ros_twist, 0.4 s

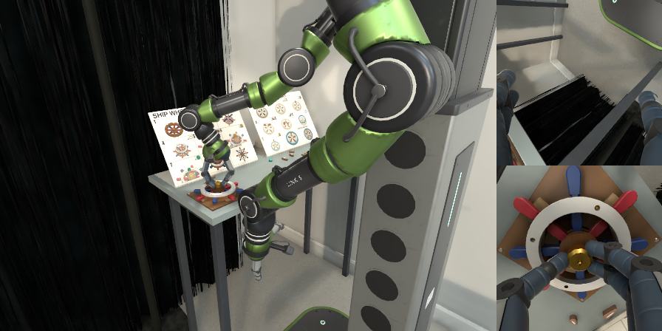R 448 103 847, 3 2 -100, 69 73 4, 16, tips 0 -18 145, 12 15 146, -12 15 146. L 177 139 738, 34 -60 -72, -17 71 -68, 126, tips 0 75 145, 12 -74 147, -12 -74 147. Base. Camera -269 587 1225, 71 -62 -35, -67 -74 -4

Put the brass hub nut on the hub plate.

right_twist: {linear: {x: 0.000, y: 0.001, z: 0.000}, angular: {x: 0.00, y: 0.01, z: -2.04}}
right_gripper: {position: 0.002}
right_thumb: {thumb_x: 0.000, thumb_y: 0.000, thumb_z: 0.000}
right_index: {index_x: 0.000, index_y: 0.000, index_z: 0.000}
right_middle: {middle_x: 0.000, middle_y: 0.000, middle_z: 0.000}
left_twist: {linear: {x: 0.000, y: 0.000, z: 0.000}, angular: {x: 0.00, y: 0.00, z: 0.00}}
left_gripper: {position: 0.126}
left_thumb: {thumb_x: 0.000, thumb_y: 0.000, thumb_z: 0.000}
left_index: {index_x: 0.000, index_y: 0.000, index_z: 0.000}
left_middle: {middle_x: 0.000, middle_y: 0.000, middle_z: 0.000}
cmd_vel: {linear: {x: 0.000, y: 0.000}, angular: {z: 0.000}}
